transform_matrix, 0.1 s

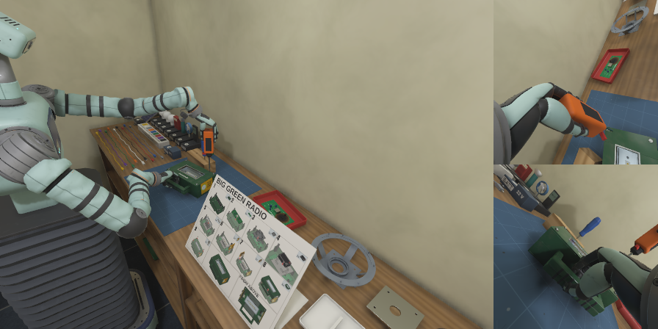R 445 23 45, 40 13 -91, 86 30 42, 14, tips 13 25 104, 18 52 105, 3 52 105. L 606 -46 277, -5 -2 -100, -92 39 4, 37, tips 6 -16 106, 23 -66 109, 0 -66 112. Base. Camera 198 -950 738, 48 71 -51, 84 -54 4
right matrix: -0.331 0.855 0.398 0.445 0.944 0.303 0.134 0.023 -0.006 0.420 -0.908 0.045; gripper: 0.014; thumb: 0.013 0.025 0.104; index: 0.018 0.052 0.105; middle: 0.003 0.052 0.105
left matrix: -0.391 -0.919 -0.049 0.606 -0.920 0.392 -0.018 -0.046 0.036 0.039 -0.999 0.277; gripper: 0.037; thumb: 0.006 -0.016 0.106; index: 0.023 -0.066 0.109; middle: 0.000 -0.066 0.112
base: 0.000 0.000 0.000

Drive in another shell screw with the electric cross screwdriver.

right matrix: -0.331 0.854 0.401 0.444 0.944 0.303 0.134 0.023 -0.007 0.423 -0.906 0.045; gripper: 0.000; thumb: 0.014 0.043 0.098; index: 0.017 0.038 0.100; middle: 0.004 0.044 0.102
left matrix: -0.407 -0.912 -0.041 0.625 -0.913 0.408 -0.024 -0.039 0.039 0.028 -0.999 0.277; gripper: 0.023; thumb: 0.010 -0.052 0.097; index: 0.021 -0.053 0.107; middle: 0.001 -0.052 0.110
